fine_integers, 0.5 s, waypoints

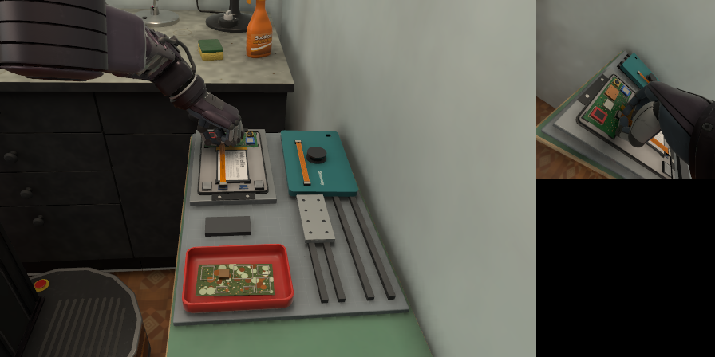R 513 -24 905, 2 -2 -100, 100 -2 2, 0, tips 14 30 90, 16 46 92, 5 37 61, -8 34 54, -18 33 48. Base. Camera 520 -646 1317, 10 78 -61, 99 -9 5
51260,-2358,90519,22235,21718,-10,0,1434,2953,8985,1558,4608,9157,550,3665,6053,-798,3391,5374,-1822,3274,4823,0,0,0

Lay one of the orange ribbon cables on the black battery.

51646,-1845,90496,22821,21076,-48,29,1433,3038,8970,1532,4615,9127,542,3663,6042,-803,3396,5426,-1810,3275,4810,-16,16,-2
